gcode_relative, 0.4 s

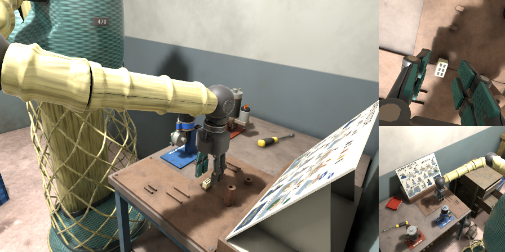R 686 28 54, 0 0 -100, 100 0 0, 44. Base. Camera 1003 -466 490, -57 69 -43, 75 66 6

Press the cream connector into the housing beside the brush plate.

G91 G1 X0.4 Y-0.4 Z-4.0 A0.0 B0.1 C0.6 S27.4
